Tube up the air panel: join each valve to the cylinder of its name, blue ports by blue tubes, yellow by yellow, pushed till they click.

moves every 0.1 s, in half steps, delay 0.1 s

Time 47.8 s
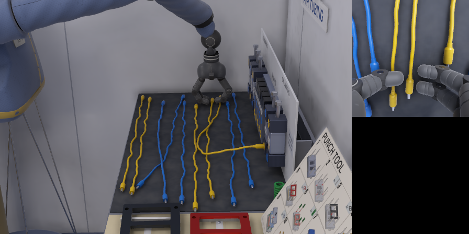C524 R528704751500600504401500510021t500478659i515521660m485521660e477566664

hold
hold
hold
hold
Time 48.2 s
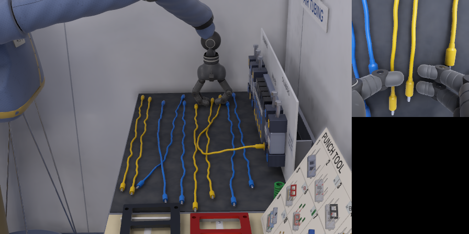C524 R528705751501600504401500510021t500478658i515521660m485521660e477566664

R496502502t500505500i500496500m500495500
R497502503
R497504503t500505500i500496500m500495500
R496504502t500503500i500496500m500495500
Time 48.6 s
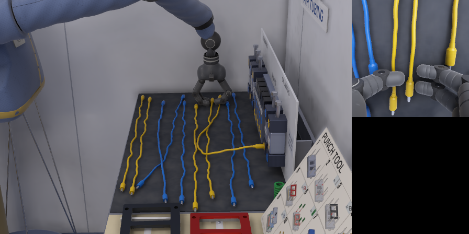C524 R528705752501600504401500510013t500482658i515518660m485517660e477567664

Rt500503500i500496500m500495500
R496502502t500498501i500496501m500495500
R496500502t500497501i500496501m500495500
R496498502i500495500m500495500
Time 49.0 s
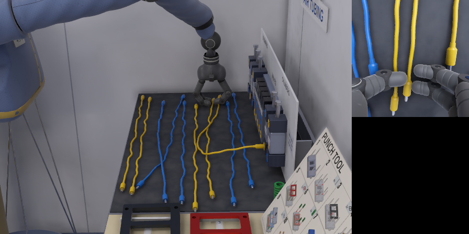C524 R528705752501600504401500510007t500483658i515514660m485512660e477567664

R498492501i500495500m500495500
R498486501i500494500m500495500
R498474501i500495500m500495500
R496464502i500495500m500499500
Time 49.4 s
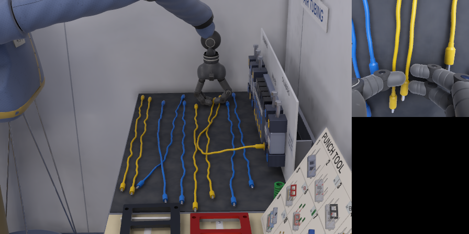C524 R528703752500600504401500510004t500480659i515507661m485506661e476565664

R496458502t500504499i500500499m500499499
R498460501t500507498i500498498m500498498e494476505
R500476500t500507498m500498498e495486509
R499490503t500505498e500502504
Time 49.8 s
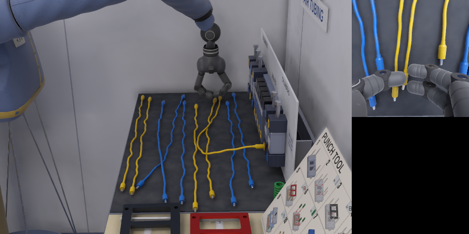C524 R528695751501600504401500510000t500485658i515505659m485504659e475559663

Rt500504499i500498499m500499499e503510505
Ri500499499
R498500501
R498504501t500498500i500504500m500504500
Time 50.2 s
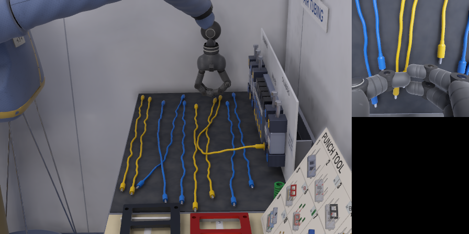C524 R528695752500600504401500510000t500489657i515503658m485503658e475560663

R498510501t500493501i500511501m500511501
R498508501t500490503i500516502m500516502
Rt500492502
Rt500495501i500508501m500508501
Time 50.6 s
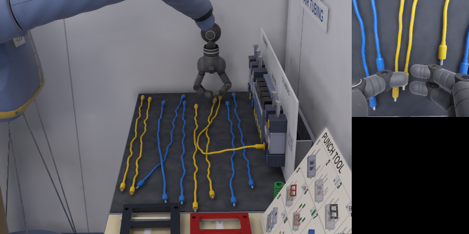C524 R528697752500600504401500510007t500483658i515512659m485512659e475561663

hold
hold
hold
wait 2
R499482503
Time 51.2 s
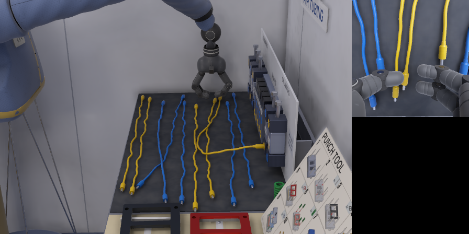C524 R528697752500600504401500510020t500478659i515520660m485520660e475561663

R503468501500502500500
R507466501500506500500
R509478500500510500500
R507504501500508500500
